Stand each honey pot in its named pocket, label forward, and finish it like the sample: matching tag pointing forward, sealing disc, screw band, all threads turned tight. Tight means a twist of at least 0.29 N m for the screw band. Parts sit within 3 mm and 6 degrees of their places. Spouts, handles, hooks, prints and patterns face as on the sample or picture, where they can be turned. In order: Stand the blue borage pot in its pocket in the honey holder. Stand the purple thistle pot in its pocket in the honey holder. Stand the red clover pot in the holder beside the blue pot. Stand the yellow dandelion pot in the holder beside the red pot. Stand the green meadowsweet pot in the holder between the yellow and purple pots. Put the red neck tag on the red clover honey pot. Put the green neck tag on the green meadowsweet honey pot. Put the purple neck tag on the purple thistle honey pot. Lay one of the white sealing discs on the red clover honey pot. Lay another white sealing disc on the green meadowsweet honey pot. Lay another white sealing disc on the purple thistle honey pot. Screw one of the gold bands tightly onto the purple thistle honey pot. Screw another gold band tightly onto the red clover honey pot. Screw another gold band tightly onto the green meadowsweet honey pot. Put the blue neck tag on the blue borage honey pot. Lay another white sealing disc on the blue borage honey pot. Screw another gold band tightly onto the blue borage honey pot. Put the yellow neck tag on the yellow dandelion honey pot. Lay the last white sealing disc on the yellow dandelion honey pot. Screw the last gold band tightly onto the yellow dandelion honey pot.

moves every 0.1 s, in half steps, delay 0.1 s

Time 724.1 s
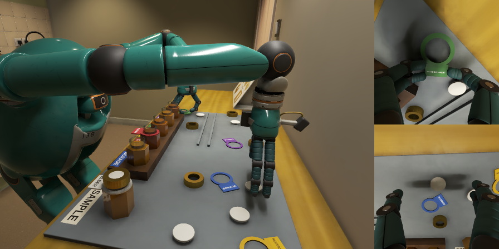C521 R536564354500600500483500401126t500425646i512574647m488574646e462512355 L496575487499600499589502547035t500526630i512474631m488474631e469499554

L486430476500560500500i500505498m500505498
L477428458500578500500t500494497i500506498e513472476
L471438445501584502500t500493497m500506498e523466464
L466450439501588502500e529468455
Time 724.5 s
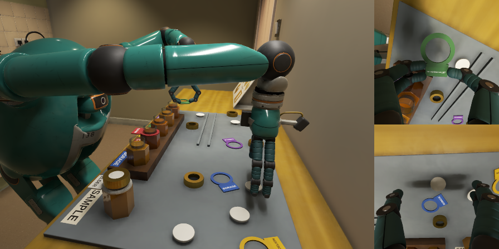C521 R536564354500600500483500401126t500425646i512574647m488574646e462512355 L493562482499600500600501509035t500527630i512475631m488475631e470495552

L464460435501590502500e532470451
L463468434500590500500e534472446
L462474432498588501500e533474439
L461482430499588503500
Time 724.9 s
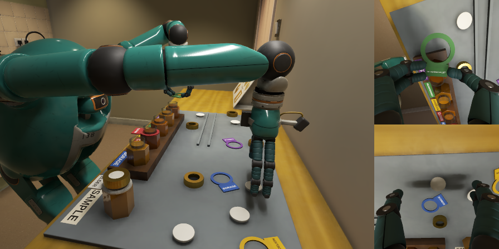C521 R536564354500600500483500401126t500425646i512574647m488574646e462512355 L485552468499600501584501445035t500527630i512475631m488475631e477488542

L461488425501588502500
L459496425500588500500
L459502425498584501500e530488421
L463512434498572501500e526494425
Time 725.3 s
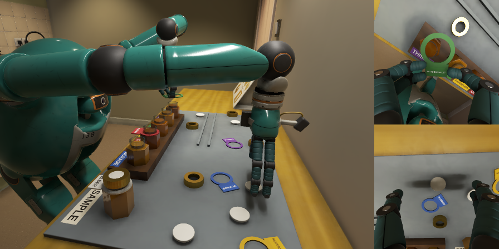C521 R536565354500600500483500401126t500425646i512574647m488574646e462512355 L477550453500600502532502405035t500527630i512475631m488475631e485484526

L472520447498556501500e522502440
L482526469498538501500
L491526487500522500500
L498518496500510500500
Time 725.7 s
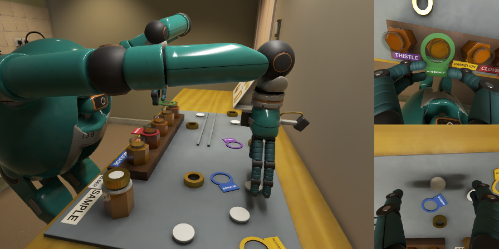C521 R536564354500600500483500401126t500425646i512574647m488574646e462512355 L470553441500600501489501401035t500527630i512475631m488475631e489484512

hold
L500500500
hold
Rt500504500i500495500m500495500
Rt500512500i500488500m500488500 L501498502501498506500
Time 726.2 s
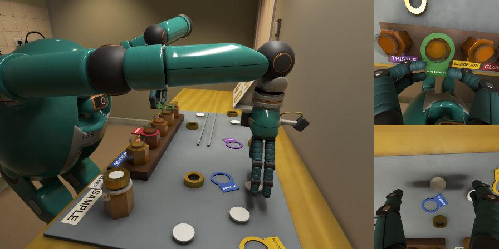C521 R536564354500600500483500401126t500425646i512574647m488574646e462512355 L470556441500600501485501401035t500527630i512475631m488475631e490485511

Rt500512500i500489500m500488500 L503496501503498514500
Rt500510500i500489500m500489500 L503496501502500517500
Rt500507500i500489500m500489500 L501498502503500516500
Rt500506500i500489500m500488500 L501502502503498512500
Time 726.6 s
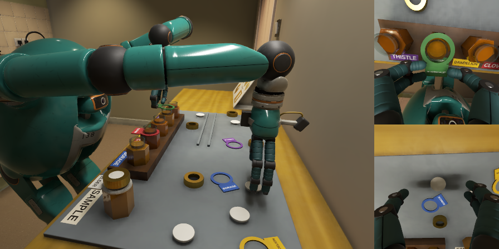C521 R536565354500600500483500401107t500437646i512562647m488561647e462512355 L470555441492600502485501401035t500527630i512475631m488475631e491487512

Rt500506500i500489500m500489500 L501506502502500508500
Rt500506500i500489500m500489500 L498508501
Rt500507500i500489500m500488500 L496506500500500500500
Rt500508500i500489500m500488500 L496508500499500494500
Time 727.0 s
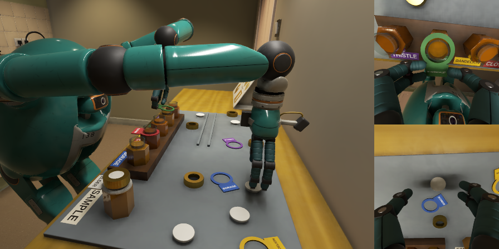C521 R536565354500600500483500401087t500445646i512549647m488548647e462512355 L470556441486599504485502401035t500527630i512475631m488475631e492489512

Rt500509500i500496500m500495500 L498510501498500487500
Rt500509500i500495500m500496500 L500512500498500487500
Rt500509500i500496500m500498500 L500512500497500490500
Rt500508500 L500512500497500490500
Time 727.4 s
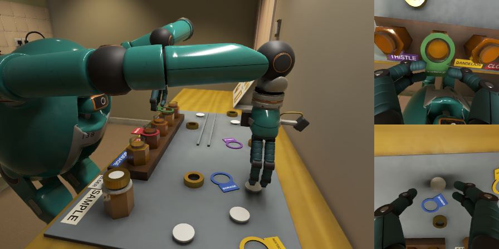C521 R536564354500600500483500401068t500454646i512540647m488539647e462512355 L469558441492600503485502401035t500527630i512475631m488475631e492488511

Rt500501499i500496499m500496499 L500510500497500490500
Rt500502500i500499500m500499500 L500510500499500494500e497492495
Rt500504499i500497499m500497499 L500510500500500496500
Rt500503500i500501500m500501500 L500510500
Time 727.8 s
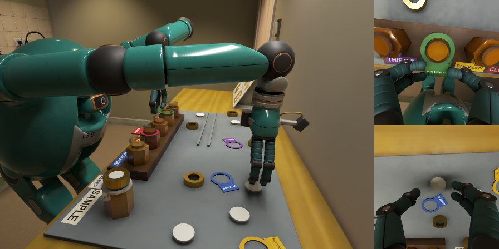C521 R536564354500600500483500401059t500460646i512536647m488536646e462512355 L469560441498600502485501401035t500527630i512475631m488475631e491487511

L500508500499500498500
hold
L500500500
hold
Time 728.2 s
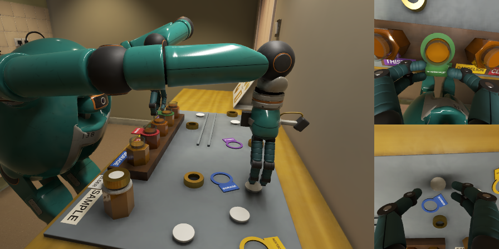C521 R536565354500600500483500401057t500463646i512536646m488536646e462512355 L469562441500600501485501401035t500526630i512475631m488475631e492487510

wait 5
Lt500496498i500503499m500503499
L500498500t500501500i500499500m500499500
Lt500502500i500498500m500498500
L500494500t500503500i500497500m500497500
L502478499t500505500i500495500m500495500
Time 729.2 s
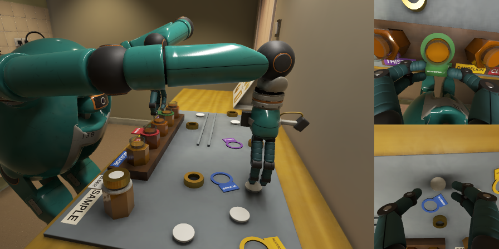C521 R536564354500600500483500401057t500463646i512536646m488536646e462512355 L469562441500600501485501401036t500527630i512474631m488474631e491487510

L507462496500506500500
L536460487500518500500
L571470476501532502500
L598486468501546502500e513520480
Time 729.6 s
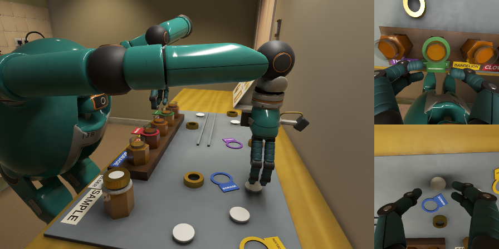C521 R536564354500600500483500401057t500463646i512536646m488536646e462512355 L473555440500600501480501402045t500531630i512470631m488470631e491486511

L609500464500554500500e516524474
L614512464500558500500e519530466
L616518463500562500500
L613526462500562500500
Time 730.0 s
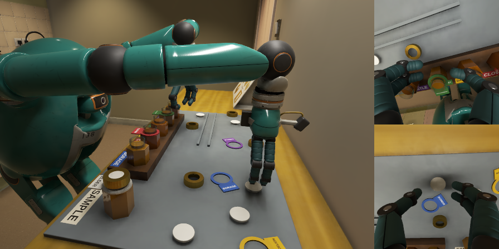C521 R536564354500600500483500401057t500463646i512536646m488536646e462512355 L496554432500600501445501417046t500532630i512469631m488469631e494491506

L610528462499562498500
L605532464499556498500
L595536467499550498500
L578540473499540498500
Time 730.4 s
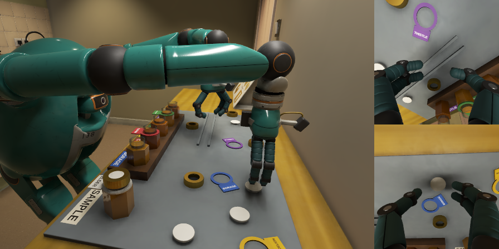C521 R536565354500600500483500401057t500463646i512536646m488536646e462512355 L520560424500600501414501448046t500532630i512469631m488469631e498500495

L559538480499530498500
L536534487499520498500
L516530492499512498500
L505518497
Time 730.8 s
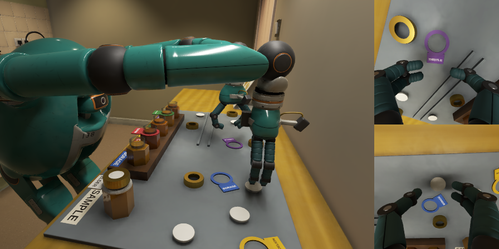C521 R536565354500600500483500401057t500463646i512536646m488536646e462512355 L533568420500600501405501470046t500532630i512469631m488469631e499507486

hold
L500500500
hold
L499502498
L499514498500502500500
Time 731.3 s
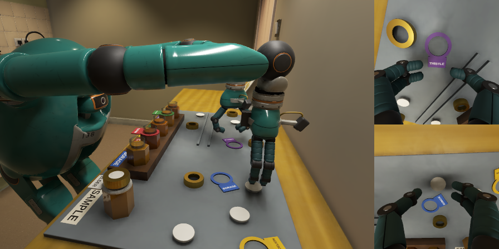C521 R536564354500600500483500401057t500463646i512536646m488536646e462512355 L534570419501600501404501472046t500532630i512469631m488469631e499509486

L499528498
L501536497
L501536497
L500528500e500504500
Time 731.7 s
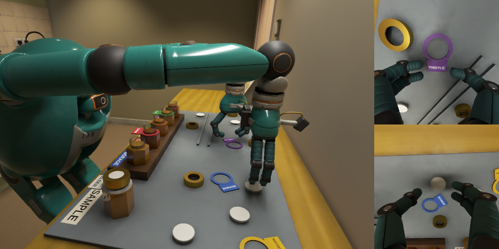C521 R536565354500600500483500401057t500463646i512536646m488536646e462512355 L534575419501600501404501473046t500532630i512469631m488469631e500511485

L500516500
L500504500
hold
hold
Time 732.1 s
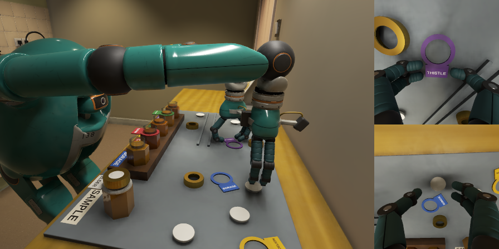C521 R536564354500600500483500401057t500463646i512536646m488536646e462512355 L534578419501600501404501473046t500532629i512469630m488469631e500512485

L500506500t500498500i500504500m500504500
Lt500497500i500505500m500505500
L500504500500500500500t500494500
Lt500494500i500505500m500505500
Li500505500m500505500
L498502501t500499500i500505500m500505500
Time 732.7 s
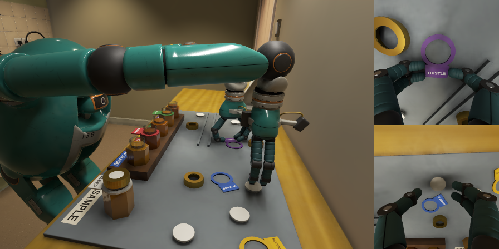C521 R536565354500600500483500401057t500463646i512536646m488536646e462512355 L534578419501600500404501473037t500527629i512474630m488473630e500512485

Li500502499m500502499
Lt500498499i500502499
L500502500
L500498500t500496499i500503499m500503500
L500492500
L500484500
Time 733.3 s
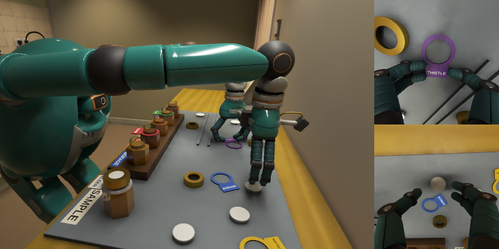C521 R536565354500600500483500401057t500463646i512536646m488536646e462512355 L533578419501600501404501473036t500527629i512475630m488475630e500512485

L498474501500498500500
L492464506500496500500t500495498i500505499m500504498
L477450518500486500500t500494498m500505498
L460442528500474500500
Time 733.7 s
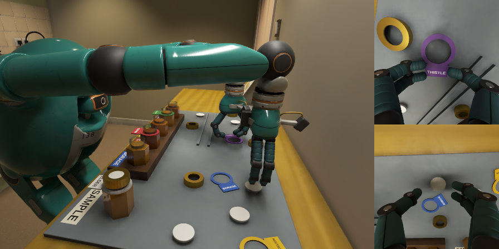C521 R536564354500600500483500401057t500463646i512536646m488536646e462512355 L533573419501600501404501471035t500527630i512475631m488475631e500509486

L439440543500464500500i500505498
L425446557500456500500
L415454564500452500500t500494497
L412460565500450500500t500493497i500506498m500506498
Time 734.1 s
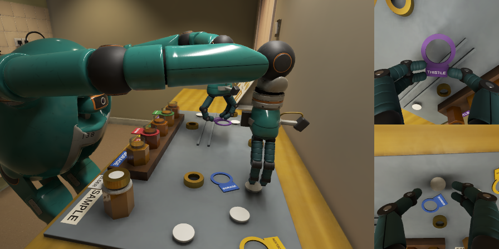C521 R536564354500600500483500401057t500463646i512536646m488536646e462512355 L521561428502600500414502448035t500527630i512475631m488475631e498500500

L410466566501448502500t500492497e473462576
L408472567501446502500t500492496i500507497
L406478568501446502500
L406484568501448502500
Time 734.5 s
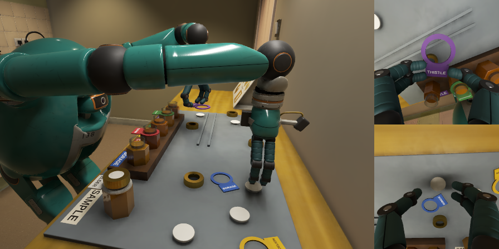C521 R536564354500600500483500401057t500463646i512536646m488536646e462512355 L501553443502600501440501420035t500527630i512475631m488475631e492493517

L414490565501454502500
L420498559501460502500e464484558
L433506549501468502500
L448512539501476502500
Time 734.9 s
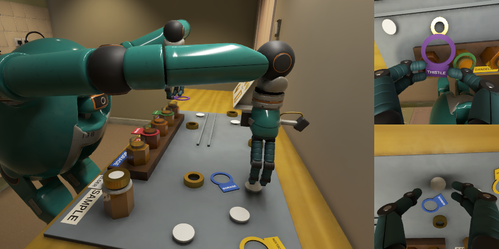C521 R536565354500600500483500401057t500463646i512536646m488536646e462512355 L482551457501600501471501404035t500527630i512475631m488475631e485489531

L467520523501484502500t500493497i500506498
L483522511500490500500t500494497i500505498m500505498
L494516505
hold
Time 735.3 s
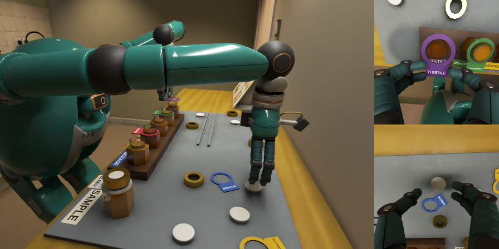C521 R536565354500600500483500401057t500463646i512536646m488536646e462512355 L474555463501600501484501401035t500527630i512475631m488475631e482490536

hold
hold
L504498498502500508500
L506498499505498524500
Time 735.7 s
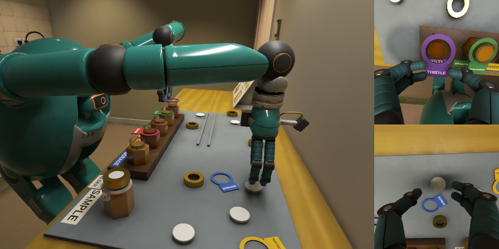C521 R536564354500600500483500401057t500463646i512536646m488536646e462512355 L474555463500600501485501401035t500527630i512475631m488475631e482490536

L506500499505498529500
L504504500503498519500
L500506500502500508500
L496506500501500502500
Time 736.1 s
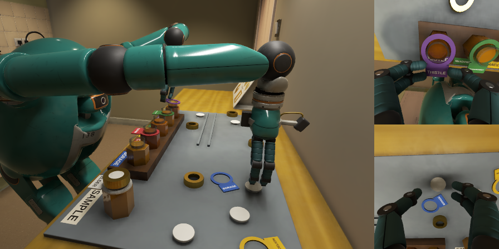C521 R536565354500600500483500401057t500463646i512536646m488536646e462512355 L475556463484599504486502401035t500527630i512475631m488475631e483492535

L496506500500500496500
L496508502499500489500
L498510501498500487500
L500512500497500488500
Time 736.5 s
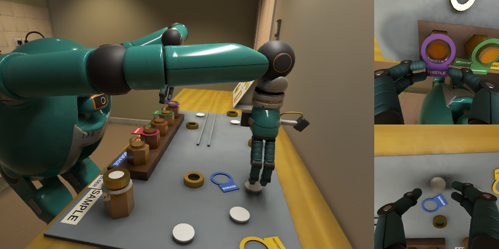C521 R536564354500600500483500401057t500463646i512536646m488536646e462512355 L474557463488599504486502401035t500527630i512475631m488475631e484492535

L500512500497500488500
L500512500498500487500
L500512500499500489500
L500512500499500494500e498496501
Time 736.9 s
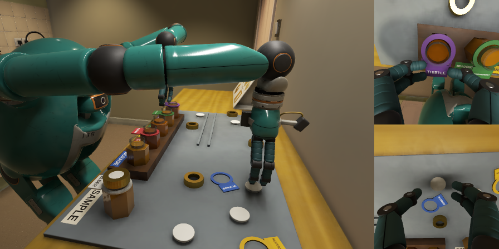C521 R536564354500600500483500401057t500463646i512536646m488536646e462512355 L474560463497600502486502401035t500527630i512475631m488475631e483492536

L500512500498500496500
L500508500
L500504500
L500500500i500506498
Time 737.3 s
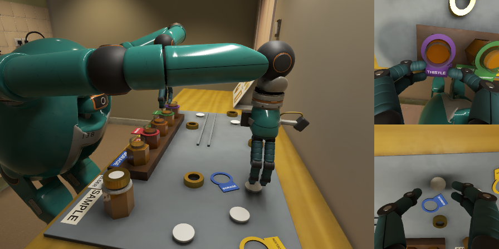C521 R536564354500600500483500401057t500463646i512536646m488536646e462512355 L474562463500600501486501401035t500527630i512475631m488475631e483492536

Lt500493497m500506498
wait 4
R499516498t500505500i500495500m500495500 Lt500494497i500505498m500505498
R499532498
R498540496t500505500i500495500
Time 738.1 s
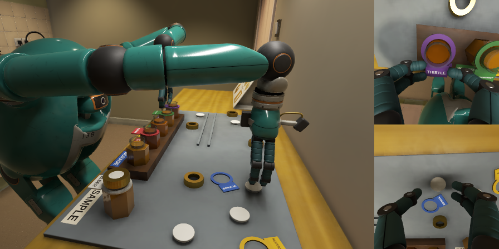C521 R536566354500600500483500401055t500463646i512536647m488536646e461513355 L474562463499600501486501401035t500527630i512475631m488475631e483492536

R499538498t500502500i500499500m500499500 Lt500494498
R502528499t500506499i500496500m500496500
R500518500t500502500i500499500m500499500
Rt500507498i500495499m500495499
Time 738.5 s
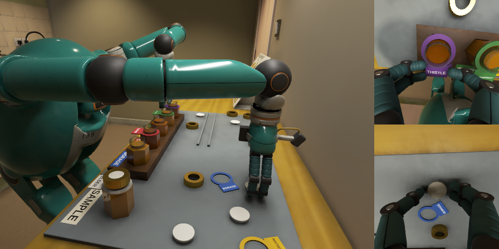C521 R536573353500600500483500401046t500468646i512532647m488532646e461517353 L474562463499600501486501401035t500527630i512475631m488475631e483492536

Rt500499500i500498500m500499500
hold
hold
R501504502501500502500t500503501i500496501m500497501 Lt500496498i500504499m500504499
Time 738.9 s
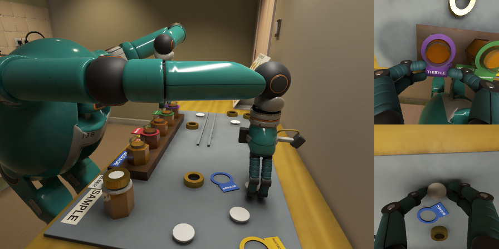C521 R536574353501600500483500401042t500471645i512531646m488529646e461517353 L474562463499600501486501401035t500527630i512475631m488475631e483492536

Rm500496500 L500498500502500499500t500498500i500501500m500501500
Rt500505500m500496500 Lt500501500i500499500m500499500
Rt500504500i500495500m500496500 L502496499t500502500i500498500m500498500
R499504503i500494500 L502486499t500504500i500496500m500496500
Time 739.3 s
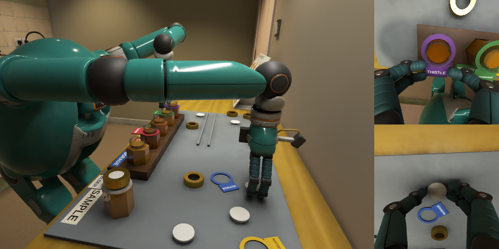C521 R536573353500600499483499402038t500473646i512530647m488526646e462517354 L474562463500600502486502401035t500527630i512475631m488475631e483492535

Rt500501500m500500501 L504472500t500504500i500495500m500495500
R499498503 L515466499
R499490503i500494500 L533466499
R497476504t500504499i500499499m500496499 L557474499
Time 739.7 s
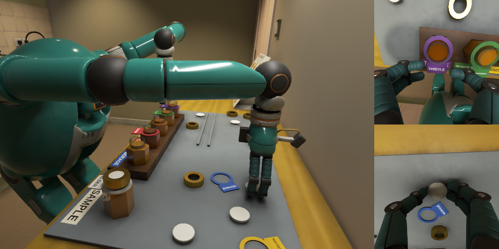C521 R536573353500600499483499402035t500475646i512527647m488526647e461517353 L475557463500600502486502401044t500531630i512470631m488471631e482490536

R490464507t500506499i500499499m500495499 L576486501
R469458519 L584498499
R451454531t500503499m500496499 L586504498498500501500e509506491
R432454542t500497500i500498500m500501500 L586506498
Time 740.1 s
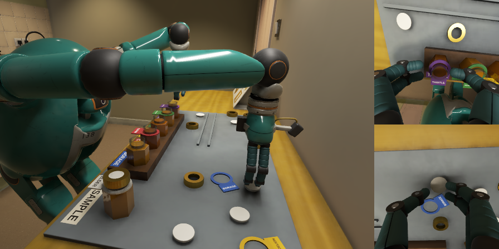C521 R533567356500600500483500401027t500479645i512525646m488523647e459512349 L491553463500600502486502401045t500531630i512470631m488470631e483492536

R420456550m500501500 L584508499
R442472535 L555508500
R478490513
hold
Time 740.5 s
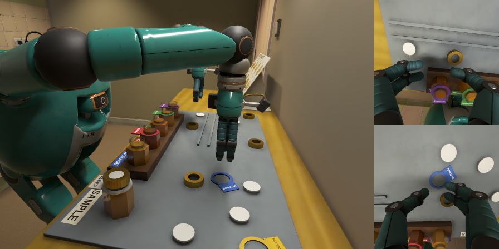C521 R519558365501600500483500401029t500477645i512523646m488522646e450506336 L507554462499600501486501401045t500531630i512470631m488470631e486494533

hold
R512490492500500500500t500494500i500506500m500506500 L518500500
R527484482t500486500i500514500m500514500 L538502499498500501500
R548496470 L557504499
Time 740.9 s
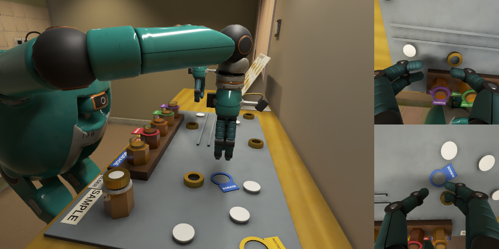C521 R519557364500600500483500402031t500475645i512523646m488523646e451506337 L509554462500600501486501401045t500531630i512470631m488470631e486494533

R561516461t500491500i500509500 L574506497
R558528460 L590510498
R549534467 L599512498
R532532480 L595516498e523512455
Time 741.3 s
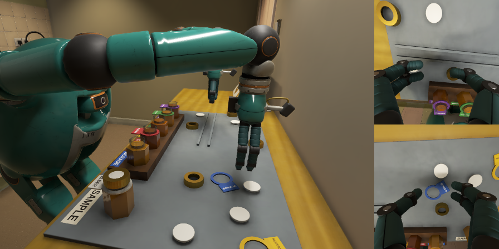C521 R531559357500600500483500402056t500463645i512536646m488536646e457508347 L524556462499600500486500401045t500531630i512470631m488470631e490497527

R515528490 L583522497
R505516496 L565528497
L548532499
L529530499
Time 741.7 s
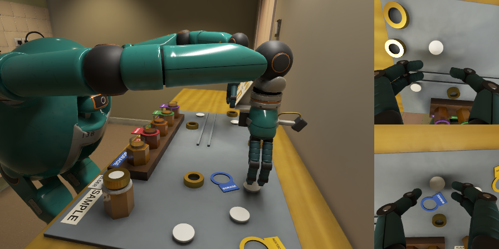C521 R535565354500600500483500402057t500462645i512536646m488536646e461512353 L542560461499600501486500401045t500531630i512470631m488470631e495501518

L511526499
L502514499
L500504500
hold
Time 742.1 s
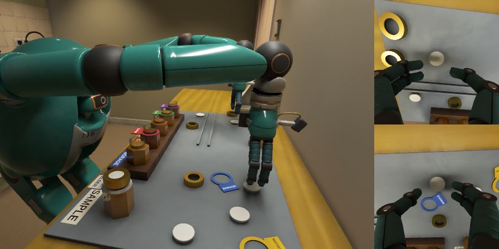C521 R535565354500600500483500402057t500462645i512536646m488536646e461512353 L546565461500600501486501401045t500531630i512470631m488470631e496504516

hold
Lt500502502i500498502m500498502
Lt500510510i500489509m500489509
Lt500525516i500473515m500473515
Lt500532514i500467514m500467514
Lt500532506i500472507m500472507
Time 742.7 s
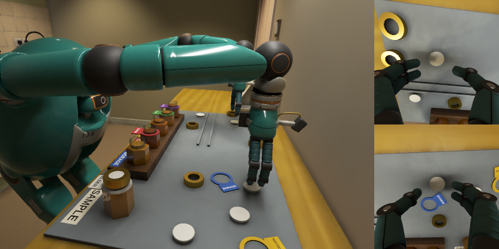C521 R535565354500600500483500402057t500462645i512536646m488536646e461512352 L546565461500600501486500401067t500542639i512458640m488458640e496503516

Lt500521501i500485502
Lt500511499i500490499m500490499
hold
hold
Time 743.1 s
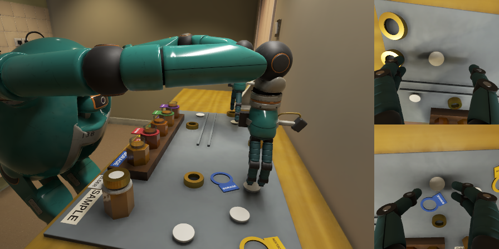C521 R535565354500600500483500402057t500462645i512536646m488536646e461512352 L546565461500600500486500401126t500574646i512429647m488430647e496503516

R502514499t500505500i500495500m500495500 Li500499500
R502530499
R500538500
R500536500t500501500i500499500m500499500
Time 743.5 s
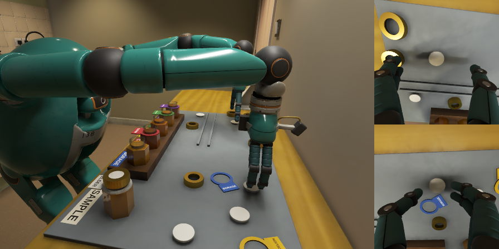C521 R535568354500600500483500402051t500465645i512533646m488533646e461514352 L546565461500600500486500401126t500575646i512426646m488426646e496503516

R500528500t500504500i500497500m500497500
R500518500t500501500i500499500m500499500
Rt500504500i500497500m500497500
Rt500501500i500499500m500499500
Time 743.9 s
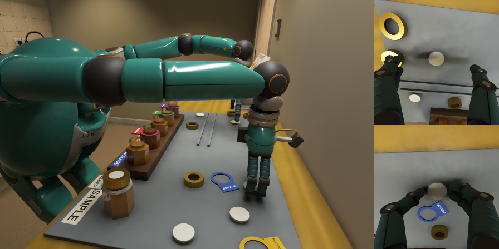C521 R535574353500600500483500402045t500469645i512531646m488531646e461517351 L546565461500600500486500401126t500575646i512426646m488426646e496503516

Rt500504500i500497500m500497500
Rt500499500i500499500m500499500
Rt500503500i500496500m500496500
Rt500505500m500495500
R501502502i500496500
Ri500496500m500495500
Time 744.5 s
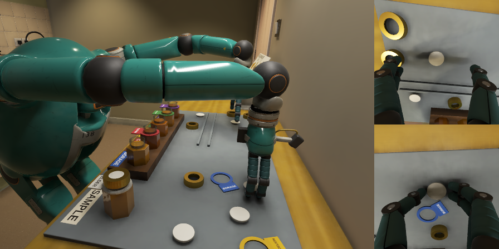C521 R535574353500600499483499402040t500472645i512529646m488529646e461517351 L546565461500600500486500401126t500575646i512426646m488426646e496503516

Ri500496500m500495500
Rt500502500i500499500m500499500
R501502502t500504499i500498499m500497499
R501496502
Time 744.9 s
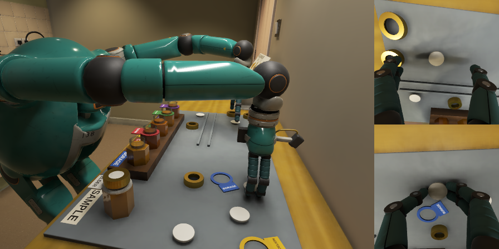C521 R535573353500600499483499402034t500475645i512525646m488527647e461517351 L546565461500600501486500401126t500575646i512426646m488426646e496503516

R501488502t500504499m500496499
R496474502i500498500m500497500
R488464508
R469458519
